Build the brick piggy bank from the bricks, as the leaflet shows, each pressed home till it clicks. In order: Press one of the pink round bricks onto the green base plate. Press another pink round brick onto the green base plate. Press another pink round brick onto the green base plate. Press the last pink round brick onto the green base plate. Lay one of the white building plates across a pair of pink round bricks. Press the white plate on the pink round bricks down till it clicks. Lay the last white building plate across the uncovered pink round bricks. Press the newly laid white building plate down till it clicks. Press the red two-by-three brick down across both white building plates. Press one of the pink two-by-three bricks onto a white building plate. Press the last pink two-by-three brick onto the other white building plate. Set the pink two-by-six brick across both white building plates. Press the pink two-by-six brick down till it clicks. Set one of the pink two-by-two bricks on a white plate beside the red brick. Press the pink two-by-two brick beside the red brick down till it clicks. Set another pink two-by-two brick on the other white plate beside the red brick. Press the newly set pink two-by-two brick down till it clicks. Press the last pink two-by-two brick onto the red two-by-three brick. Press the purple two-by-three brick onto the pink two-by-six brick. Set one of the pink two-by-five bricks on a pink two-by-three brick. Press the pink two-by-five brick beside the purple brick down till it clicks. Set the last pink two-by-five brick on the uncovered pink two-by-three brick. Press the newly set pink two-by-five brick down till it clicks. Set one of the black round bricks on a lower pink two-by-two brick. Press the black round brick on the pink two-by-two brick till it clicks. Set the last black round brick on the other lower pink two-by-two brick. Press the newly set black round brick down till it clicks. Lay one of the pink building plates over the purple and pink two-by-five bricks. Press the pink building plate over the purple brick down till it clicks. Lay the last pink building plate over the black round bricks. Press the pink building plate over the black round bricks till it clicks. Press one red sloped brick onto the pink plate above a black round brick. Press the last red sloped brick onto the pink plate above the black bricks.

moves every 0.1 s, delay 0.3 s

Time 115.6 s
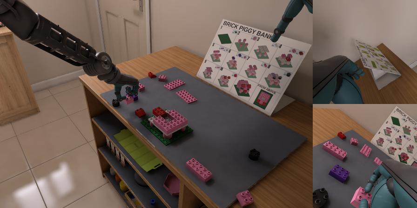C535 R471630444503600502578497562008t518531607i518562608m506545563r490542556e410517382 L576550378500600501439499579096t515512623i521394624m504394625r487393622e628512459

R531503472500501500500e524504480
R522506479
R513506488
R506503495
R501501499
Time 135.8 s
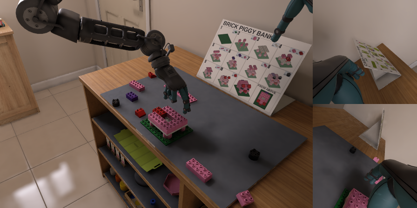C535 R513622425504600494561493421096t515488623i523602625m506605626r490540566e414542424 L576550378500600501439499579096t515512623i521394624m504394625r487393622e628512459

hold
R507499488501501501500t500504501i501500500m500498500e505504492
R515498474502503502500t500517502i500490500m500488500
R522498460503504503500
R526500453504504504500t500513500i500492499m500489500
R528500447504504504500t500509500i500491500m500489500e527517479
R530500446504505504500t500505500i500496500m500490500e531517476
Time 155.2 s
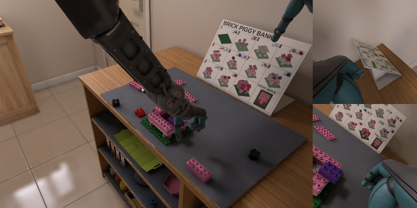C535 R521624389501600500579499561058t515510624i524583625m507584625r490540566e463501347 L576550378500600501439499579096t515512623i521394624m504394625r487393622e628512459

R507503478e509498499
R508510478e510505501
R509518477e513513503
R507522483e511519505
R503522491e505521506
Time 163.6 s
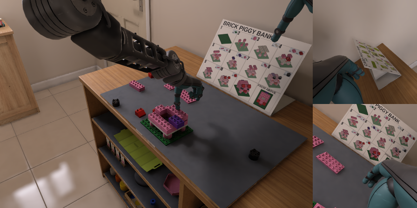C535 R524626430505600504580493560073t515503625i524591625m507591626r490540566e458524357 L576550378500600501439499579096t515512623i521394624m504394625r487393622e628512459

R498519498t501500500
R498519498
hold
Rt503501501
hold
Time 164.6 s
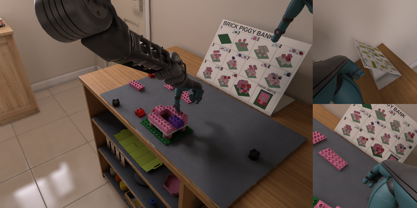C535 R523627430501600500580499560070t514505624i524590625m507590626r490540566e462524357 L576550378500600501439499579096t515512623i521394624m504394625r487393622e628512459

R491491512t500511500i500494500m500494499r500501498e490499502
R481495523501499499500t499500500i500499500m500499500r500501500e488506507
R471498536500498500500t500508499i500495500m500495499r500500499
R465499544499498501500t500496500i500501500m500501500r500500501
R462500548t500496500e471522525
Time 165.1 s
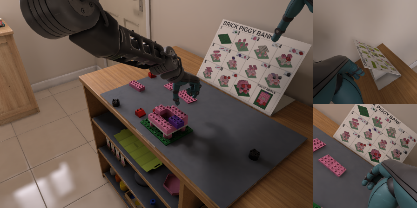C535 R519622435505600504580494560053t515515625i524583625m506583625r490541565e456524358 L576550378500600501439499579096t515512623i521394624m504394625r487393622e628512459

R461500549500498501500r500500501e469522529
R459500549e474520529
R460499550499498500500e474518532
R461499550499498501500e473517535
R460500550499498501500e478515534
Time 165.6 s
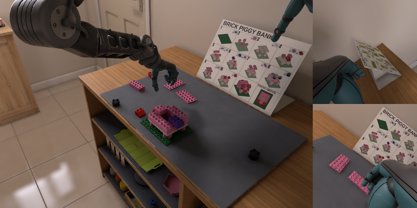C535 R498622461503600503578496563058t515511624i524583625m507583625r490541566e442535371 L576550378500600501439499579096t515512623i521394624m504394625r487393622e628512459

R460503549499498501500
R462506547500498501500
R468516540500498501500
R476526531e502515527
R487529518500499501500
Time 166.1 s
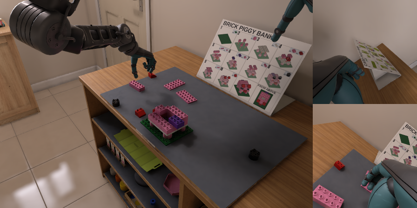C535 R476623487501600501575498566058t515510624i524584625m507584625r490541566e430543390 L576550378500600501439499579096t515512623i521394624m504394625r487393622e628512459

R495525507
R498515500
R499505500
hold
hold
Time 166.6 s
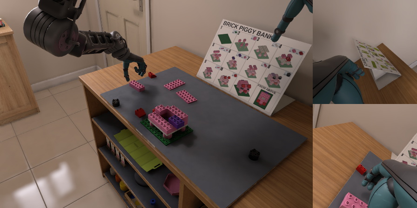C535 R469635496500600501574499567058t515510624i524584625m507584625r490541566e431548399 L576550378500600501439499579096t515512623i521394624m504394625r487393622e628512459

R501507501499500500500t500506500i500495500m500495500
R501514501
R501517502i500495500m500495500
R500516500t500504500i500495500m500495500
R500511500t500504500i500495500m500495500
R500506500t500504500i500495500m500495500
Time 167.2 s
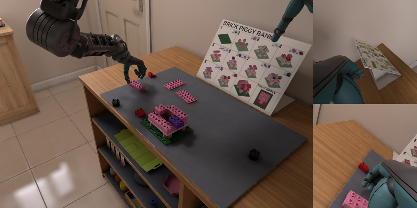C535 R469640497500600500574500567049t515515624i524579625m506579625r490541566e433550402 L576550378500600501439499579096t515512623i521394624m504394625r487393622e628512459

Rt500504500i500495500m500495500
Rt500504500i500495500m500495500
R500500500t500504500i500495500m500495500
Rt500504500i500495500m500495500
Rt500504500i500495500m500495500
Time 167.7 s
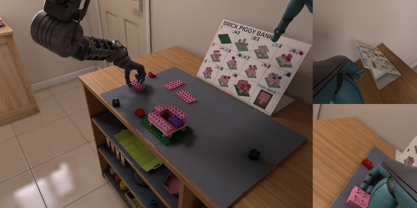C535 R469644497500600500574500567035t515521624i524571625m506571625r490541566e433551403 L576550378500600501439499579096t515512623i521394624m504394625r487393622e628512459

Rt500501500i500499500m500499500
Rt501511497i499495498m500496498r500500499
Rt502522494i499490497m499491496r500500497
R500497500t502529491i498486496m499487495
R500491500t502527491r500500497
R500480498t502528491i498485496m500486495r500500497e498496491
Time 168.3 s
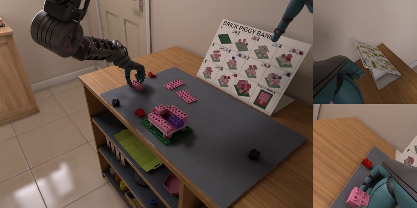C535 R469644497500600500574500567027t515524624i524567625m507567625r490541566e433551403 L576550378500600501439499579096t515512623i521394624m504394625r487393622e628512459

R501470494r500500497e495493485
R506462484499501500500r500500497e491486478
R509459473500502501500e487479473
R514466460500502500500t503528490r500501497e482472470
R518476450e485469468
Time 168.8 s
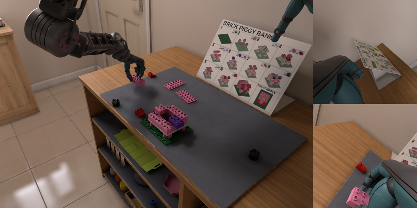C535 R470631494500600500574500567026t515525624i524566626m507566625r490541560e431547396 L576550378500600501439499579096t515512623i521394624m504394625r487393622e628512459

R520487445500502500500e493470467
R521495443r499501499e498471468
R521499443500502500500e501472470
R520500443
R521501444500501500500
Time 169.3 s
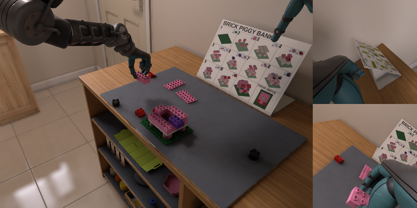C535 R480619467500600500577500564026t515526624i524566626m507567625r490542557e425531379 L576550378500600501439499579096t515512623i521394624m504394625r487393622e628512459

R521501444500502500500
R520501443
R519501444499502500500
R518501449e515478479
R516503458500501500500
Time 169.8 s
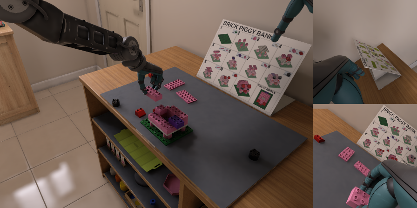C535 R492619436500600501579500562026t515526624i524566626m507567625r489542556e428516365 L576550378500600501439499579096t515512623i521394624m504394625r487393622e628512459

R511509469500501500500
R506513483
R503509493
R501503498
hold
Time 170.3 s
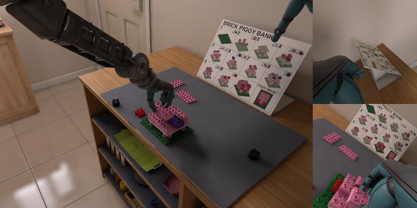C535 R499622416500600500580500560026t515526624i524566626m507567625r489542556e435510358 L576550378500600501439499579096t515512623i521394624m504394625r487393622e628512459

hold
R500501501500501500500
R500503502501502499500
R500509502t504528490r500501499
R500515501
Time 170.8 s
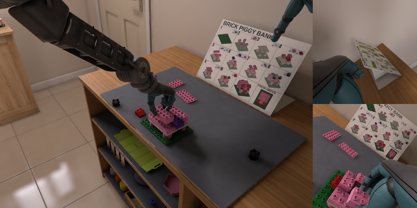C535 R499623416500600500580500560026t515526624i524566626m507567625r489542556e435511358 L576550378500600501439499579096t515512623i521394624m504394625r487393622e628512459

R501513500
R501507500
hold
hold
R500500500
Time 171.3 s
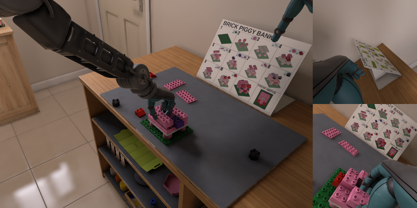C535 R499629416501600501581499559026t516526624i524566626m507566625r489543556e435515360 L576550378500600501439499579096t515512623i521394624m504394625r487393622e628512459

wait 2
R501500499500499500500
R501500499500498500500
R501501500500498500500
hold
R500502500
R500503500
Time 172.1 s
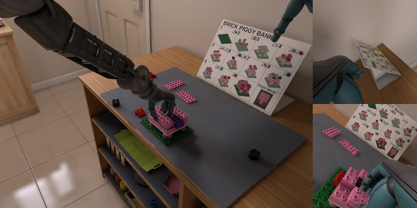C535 R500629416501600501580499560026t516526624i524566626m507566625r489543556e436515360 L576550378500600501439499579096t515512623i521394624m504394625r487393622e628512459

R500504500
R500505500
hold
hold
hold
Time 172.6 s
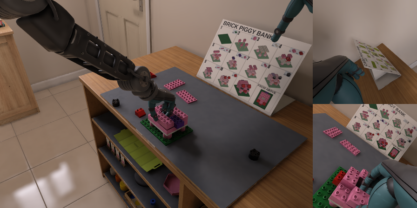C535 R500630416501600501580498560026t516526624i524566626m507566625r489543556e437516360 L576550378500600501439499579096t515512623i521394624m504394625r487393622e628512459

R499502500t501514497i499493498m499493498
R499500500t500501500i500499500m500499500
R499500500t500498500i500502500m500502500
R499499499t500496500i500504500m500504500
R499496500t500491500i500511500m500510500r500499502
R500493500t500480500i500523499m500522499r500499505
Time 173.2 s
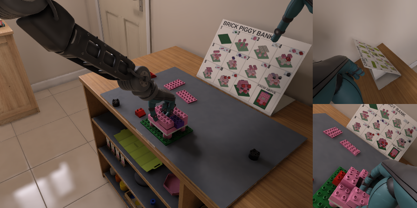C535 R500630416501600501580499560029t516523624i524568626m507568625r489543556e436515360 L576550378500600501439499579096t515512623i521394624m504394625r487393622e628512459

R500489500m500519500r500499505
R501486500i500511500r500499505
R504487501i500502500r501499505
R509490503501500499500t499499500r501499504
R517494507502500498500r500499503
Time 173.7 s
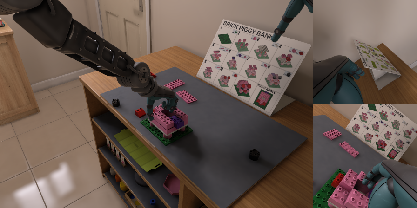C535 R500625416501600501580499560072t516504624i524591625m507590625r489542561e436512359 L576550378500600501439499579096t515512623i521394624m504394625r487393622e628512459

R523499508502501497500
R521503507501501497500
R514505505501500498500
R507508502
R502510501
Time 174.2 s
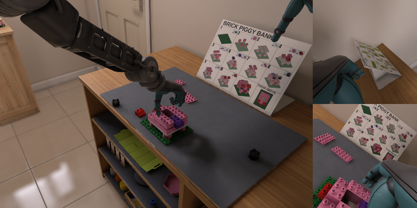C535 R508623419504600503580495560073t515503624i524590625m507591625r490540566e439514358 L576550378500600501439499579096t515512623i521394624m504394625r487393622e628512459

R500512501
R499517500t501502500
R499519499t502505501
R498522498t502507501
R498522499t502509501
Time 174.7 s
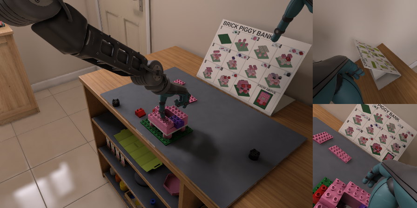C535 R511626421504600503580495560078t514498624i524590625m507591625r490540566e443518359 L576550377500600501439499579096t515512623i521394624m504394625r487393622e628512459

R497521498t502511501
Rt503513501
Rt503515501
Rt504516501
Rt504518501
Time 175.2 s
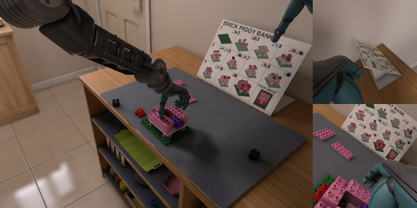C535 R510627420499600500580501560080t513496624i524590625m507591625r490540566e446519358 L576550377500600501439499579096t515512623i521394624m504394625r487393622e628512459

R502514501t504515501i500501500m499501500
R501504500t505515501
R499493500m500501500
R500487501t504514501
R501487502t502507501
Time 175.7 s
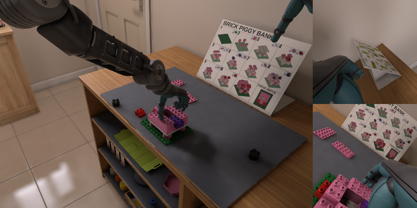C535 R510627419500600500580500560076t514500624i524591625m506591625r490540566e444518358 L576550378500600501439499579096t515512623i521394624m504394625r487393622e628512459

R505494503t498493500
R508501505t497490500
R507507504t498491499
R503510501
R500512501
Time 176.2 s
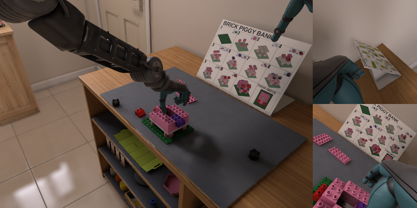C535 R511623421505600504580494560068t517509625i524591625m507592625r490540566e441516358 L576550378500600501439499579096t515512623i521394624m504394625r487393622e628512459

R500512500
R499511499
R498514499t499500501
hold
hold
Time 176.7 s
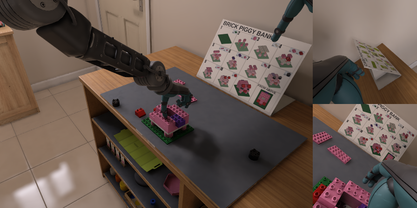C535 R513627422505600504580494560074t515502624i524591625m507592625r490540566e443520359 L576550378500600501439499579096t515512623i521394624m504394625r487393622e628512459

R498513497
Rt501500501
hold
hold
R498502499
R498492500
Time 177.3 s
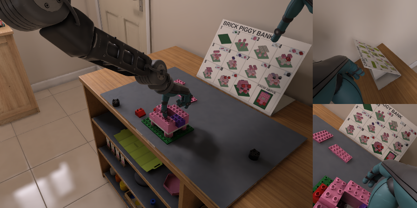C535 R513627422503600502580497560074t514502624i524591625m507592625r490540566e445520359 L576550378500600501439499579096t515512623i521394624m504394625r487393622e628512459

R500487500
R500485500
R500482500
R499481500
R500487499
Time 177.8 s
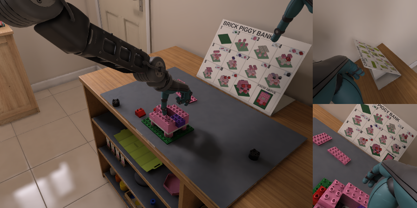C535 R512622422505600504580494560075t515501625i524591625m507592625r490540566e442517358 L576550378500600501439499579096t515512623i521394624m504394625r487393622e628512459

hold
hold
hold
hold
Rt500499500i499503500m499495499
Rt500495500i496507500m498477491
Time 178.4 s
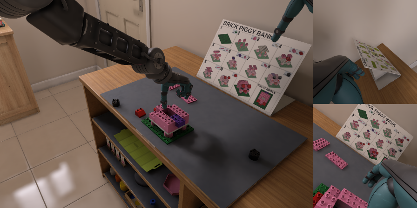C535 R512617422505600504580493560075t515501625i524591625m507592625r490540566e441514357 L576550378500600501439499579096t515512623i521394624m504394625r487393622e628512459

Rt500490499i493511499m499457470
Rt500489498i493510498m501461456
Rt500492498m502479465
Ri498503499
Rm500498493
Rm500500495
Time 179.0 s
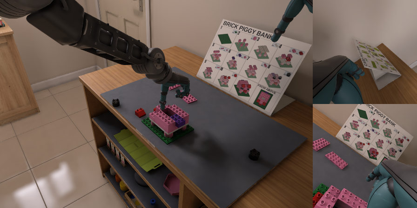C535 R512617422505600504580493560069t515490623i516604624m506544582r490540566e441514357 L576550378500600501439499579096t515512623i521394624m504394625r487393622e628512459

hold
hold
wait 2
R488503508500503500500t500513502i500487502e486504508
R475505516500505500500t501517499i500482498
R465507522500507500500t500516496i500484496e462508525
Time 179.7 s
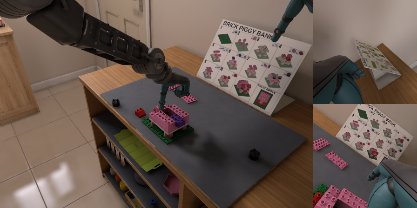C535 R512617422505600504580493560072t515488623i515606623m506544574r490540566e441514357 L576550378500600501439499579096t515512623i521394624m504394625r487393622e628512459

R462509523499509501500t500512489i500486484e461506528
R460509525499509501500t501511485i501489485e462504531
R459509525500508500500t501512488i501490490e464501532
R458510525500509500500t501513493i501490497e469499530
R456511527499509501500t500505498i500500499
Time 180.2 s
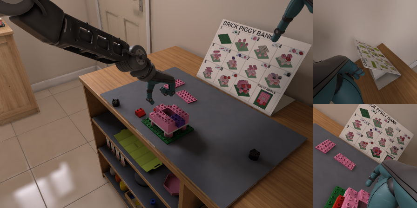C535 R496621432505600503587495550037t515510616i515580614m506544574r490540566e422517370 L576550378500600501439499579096t515512623i521394624m504394625r487393622e628512459

R454513530499510501500t500505498i501495498m500500499r500500499
R452515531500510501500t500501500i500497500m500500501r501500500
R452515531500510500500m500500501
R458516527500509500500t501501500i500500501r500500501
R466516523500508501500t501505498i501494498m500500498r500500499e500514514
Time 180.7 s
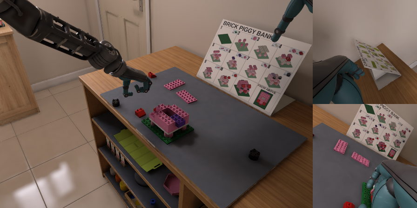C535 R472627446503600501594496534019t516523606i517571607m506544574r490540565e409517385 L576550378500600501439499579096t515512623i521394624m504394625r487393622e628512459

R476517515500506501500t500501500i500499500m500500499r499500500
R485515509500503500500t500504499i501496499m500500499r500500499
R492509505t500499501i500503501m500500501r500500501
hold
R500501499500501501500
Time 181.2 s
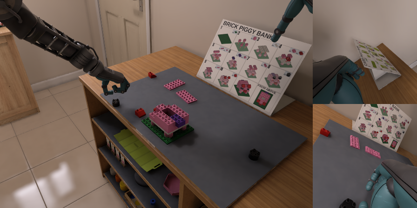C535 R453636457503600501598497520014t517526606i517566607m506543573r490540565e408524392 L576550378500600501439499579096t515512623i521394624m504394625r487393622e628512459

R501500499
R501500500500500500500
R500500500
hold
hold
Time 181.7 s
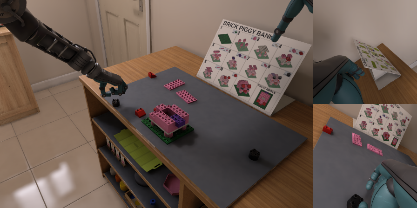C535 R452637458503600501598497519015t517526606i518569608m506543574r490540566e408524393 L576550378500600501439499579096t515512623i521394624m504394625r487393622e628512459

hold
R500507501t500501500
R499514501t500504499i500496499m500500499r500500499
R500516501t500502500i500497500m499500500r500499500
R500514500t500505498i500496498m500500499r500500499
R500510500t500499500i500500501m500500501r500500501
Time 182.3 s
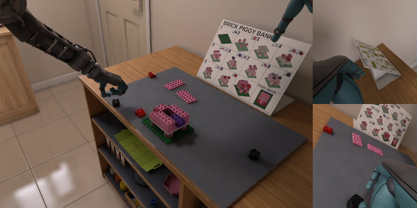C535 R452640458503600501598497519015t517526606i518569608m506543574r490540566e409526394 L576550378500600501439499579096t515512623i521394624m504394625r487393622e628512459

R500506500t500502499i500496499m500500499r500501499
Rt500497501i500501501m500500501r500500501
Rt500499501
hold
hold
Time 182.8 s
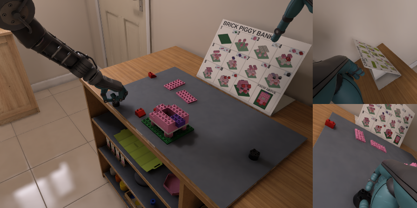C535 R452645458503600501598497519010t517529606i518565607m506543574r490540566e411529395 L576550378500600501439499579096t515512623i521394624m504394625r487393622e628512459

Rt500505500i500495500
hold
Ri500495500
Rt500499499i500499499r500500499
Rt501501498i501497498m500500499r500500498
Rt501504498i501495497m500500497r500500497
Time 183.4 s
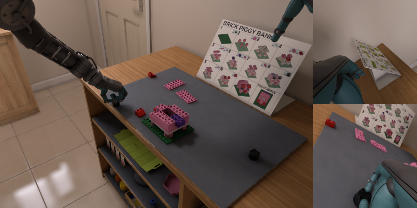C535 R452645458503600501598497519007t517531607i518563608m506543574r490540567e411529395 L576550378500600501439499579096t515512623i521394624m504394625r487393622e628512459

R500499500t501505498i501494498r500500497
R500495500m500500497r500500497
R501487500500499499500t500503499i500496499m500500497r500500497
R502478499500496499500t500502499i501497499m500500497r500500497
R506469495500494500500m500500497r500501498
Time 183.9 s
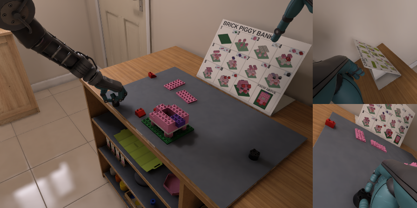C535 R452645458503600501598497519007t518531606i518562608m506543572r490540563e410529395 L576550378500600501439499579096t515512623i521394624m504394625r487393622e628512459

R514463488500492500500
R524466480500490500500m500501498r500501499
R533475473500489500500
R540486468500489500500t500503498
R543494467500489500500
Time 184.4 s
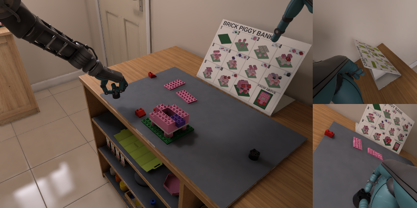C535 R456630455503600501595497530007t518531607i518562608m506543567r490541560e406516387 L576550378500600501439499579096t515512623i521394624m504394625r487393622e628512459

R542498468500490499500i500496498e518503479
R538500470500490499500m500500499r500501499e522504476
R535501472500491500500t500502499i500497498e525505476
R533500475501492500500e528504475
R529501477500493500500m500500501r500500501e531501473
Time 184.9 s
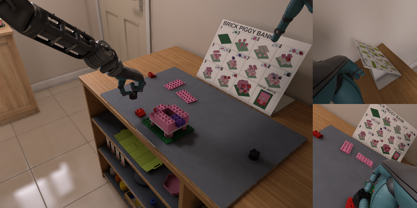C535 R478624438503600501588497548007t518531606i518563608m506544566r490542559e413514376 L576550378500600501439499579096t515512623i521394624m504394625r487393622e628512459

R521502481500494500500r500499501e528500478
R514503487500496500500
R507502494500498501500
hold
hold
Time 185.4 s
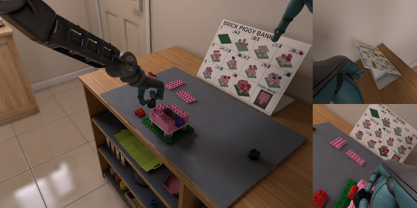C535 R492624427503600502581496559007t518531606i518563608m506544566r490542559e426515366 L576550378500600501439499579096t515512623i521394624m504394625r487393622e628512459

hold
R501501500500497501500
R501503500499495502500
R501509499499496502500
R499515500
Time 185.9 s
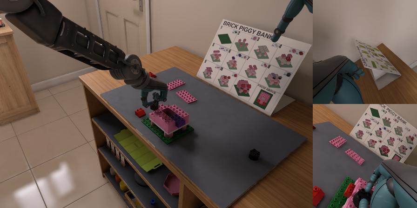C535 R494625426503600502580496560007t518531606i518563608m506544566r490541559e429515364 L576550378500600501439499579096t515512623i521394624m504394625r487393622e628512459

R500513500
R501507500
R501503500
hold
hold
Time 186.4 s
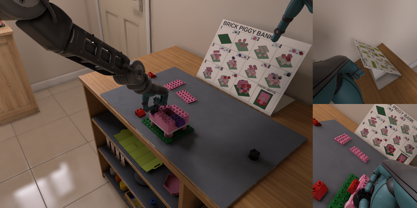C535 R494630425500600502577499564007t518531606i518563608m506544566r490541559e435518362 L576550378500600501439499579096t515512623i521394624m504394625r487393622e628512459

hold
hold
R501500500501500500500
R501501500
hold
R500502500
